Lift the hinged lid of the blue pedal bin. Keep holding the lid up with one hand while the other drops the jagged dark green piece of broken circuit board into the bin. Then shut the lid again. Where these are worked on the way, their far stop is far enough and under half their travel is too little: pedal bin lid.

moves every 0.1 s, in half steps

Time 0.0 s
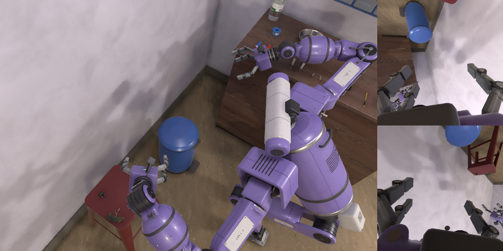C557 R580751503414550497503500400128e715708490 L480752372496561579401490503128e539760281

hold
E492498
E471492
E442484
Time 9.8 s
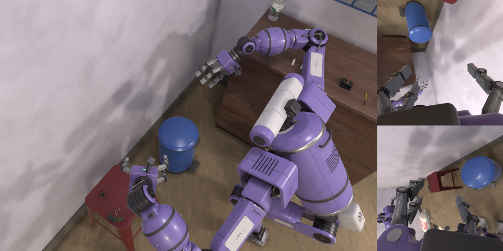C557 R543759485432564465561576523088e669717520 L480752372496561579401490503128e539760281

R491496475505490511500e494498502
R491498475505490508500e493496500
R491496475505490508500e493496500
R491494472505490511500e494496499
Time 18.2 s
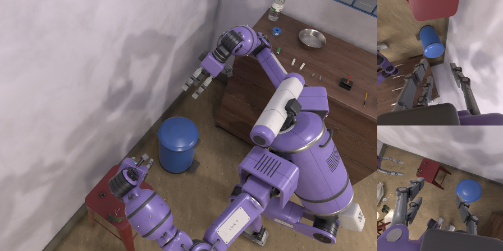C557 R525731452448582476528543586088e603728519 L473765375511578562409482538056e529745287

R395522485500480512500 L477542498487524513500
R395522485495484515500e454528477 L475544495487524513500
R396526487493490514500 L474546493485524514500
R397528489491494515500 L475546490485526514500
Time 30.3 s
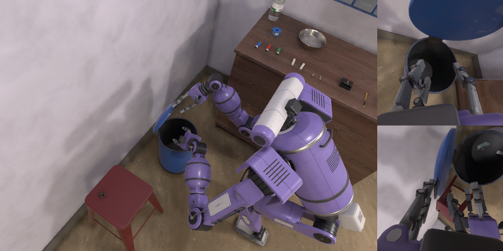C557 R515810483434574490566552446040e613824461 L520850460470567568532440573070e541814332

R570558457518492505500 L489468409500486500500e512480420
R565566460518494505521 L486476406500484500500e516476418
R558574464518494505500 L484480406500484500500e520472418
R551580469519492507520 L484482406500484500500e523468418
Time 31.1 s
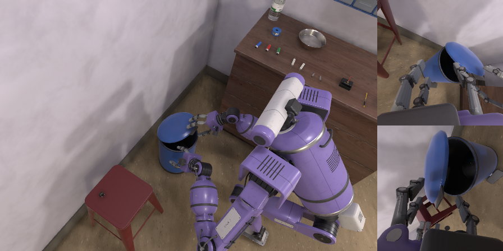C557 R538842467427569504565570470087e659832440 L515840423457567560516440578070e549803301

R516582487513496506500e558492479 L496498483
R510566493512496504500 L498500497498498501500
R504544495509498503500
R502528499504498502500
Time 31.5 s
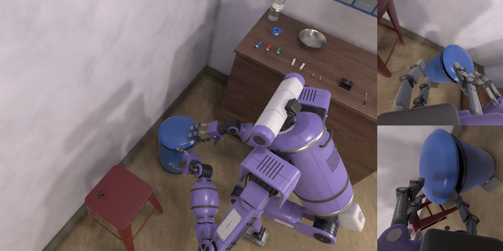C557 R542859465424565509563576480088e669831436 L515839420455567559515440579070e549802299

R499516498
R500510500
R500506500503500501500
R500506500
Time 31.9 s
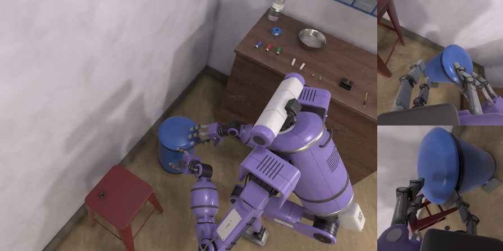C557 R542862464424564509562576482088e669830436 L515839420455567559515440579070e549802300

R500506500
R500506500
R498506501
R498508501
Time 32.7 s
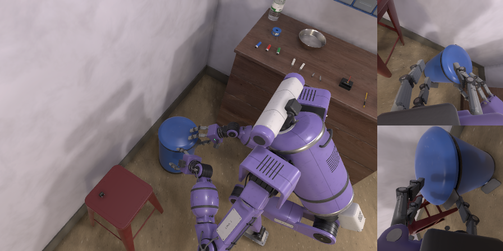C557 R542866464424564509562576482088e670830435 L515839420455567559515440579070e549802300

R513498498
R527480497
R541456497
R543438496
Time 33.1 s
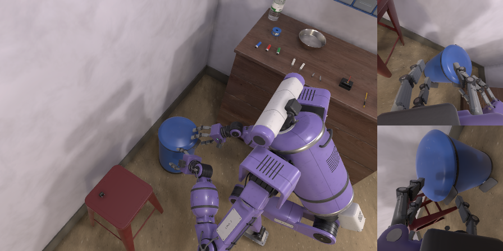C557 R547861464424564509562576482087e675829434 L514839420455567559515440579070e549802299

R520422501499500498500e509496511
R488412508496500498500e469510525
R462418515493502497500e434520534
R453434519491502497500
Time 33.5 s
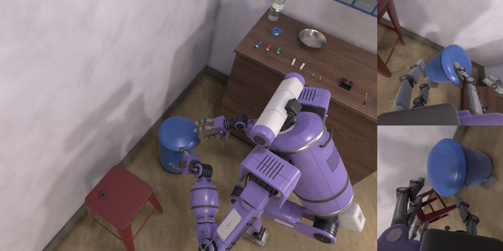C557 R547844465425565508563575479087e670830438 L515839420455567559515440579070e549802299

R459452517492502498500 L499500498
R471470514494502499500
R484486505
L500500500
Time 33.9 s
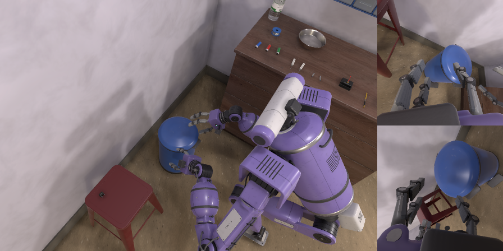C557 R540836468426567506563573475087e659832443 L514839420455567559515440579070e549802299

hold
hold
E500492
E500468
E500435
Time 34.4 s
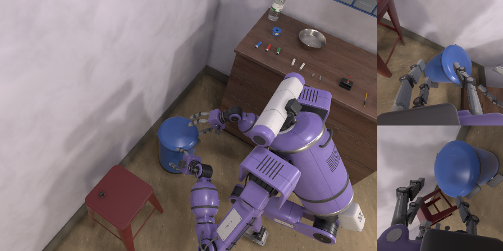C557 R540836468425566506563573475087e659832443 L514839420455567559515440579070e549802299

E500406
E500391
E500396
E500420
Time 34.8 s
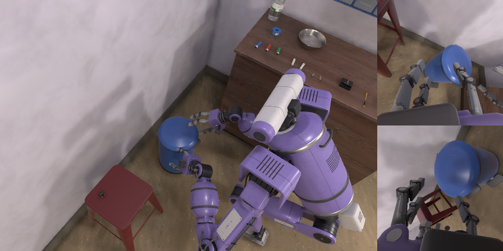C557 R540836468425566506563573475087e659832443 L514839420455567559515440579070e549802299

hold
hold
hold
hold
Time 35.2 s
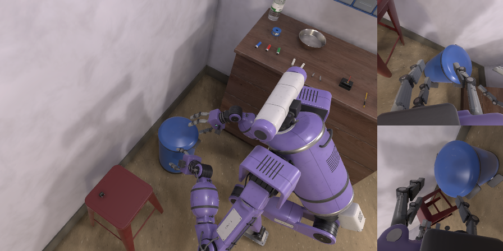C557 R540836468425566506563573475087e659832443 L514839420455567559515440579070e549802299

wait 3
E495499
E475499
E444500
E410500
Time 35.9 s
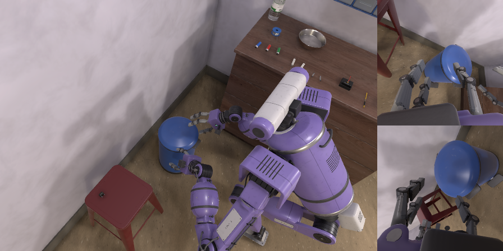C557 R540836468425566506563573475087e659832443 L514839420455567559515440579070e549802299

E383500
E371500
E374500
E393500
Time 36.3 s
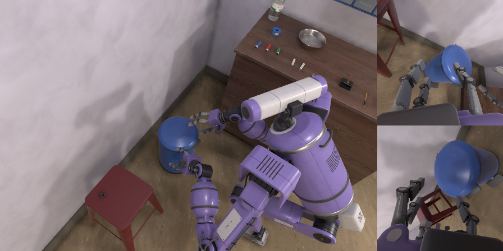C557 R540836468425566506563573475087e659832443 L514839420455567559515440579070e549802299

E426500
hold
hold
hold
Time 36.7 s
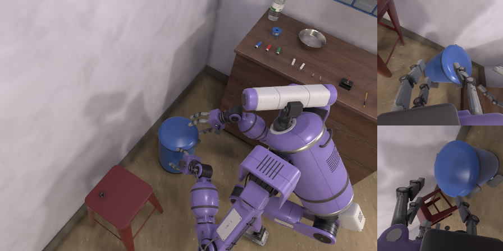C557 R540836468425566506563573475087e659832443 L514839420455567559515440579070e549802299

hold
hold
hold
hold
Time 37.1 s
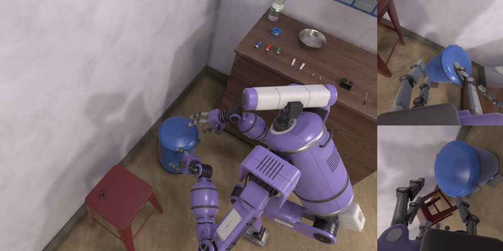C557 R540836468425566506563573475087e659832443 L514839420455567559515440579070e549802299

hold
hold
hold
hold
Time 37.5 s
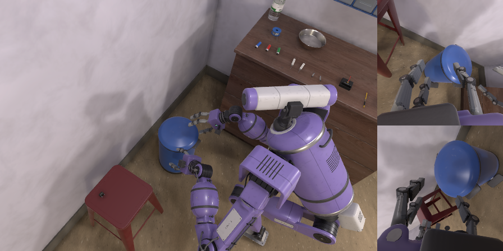C557 R540836468425566506563573475087e659832443 L514839420455567559515440579070e549802299

done
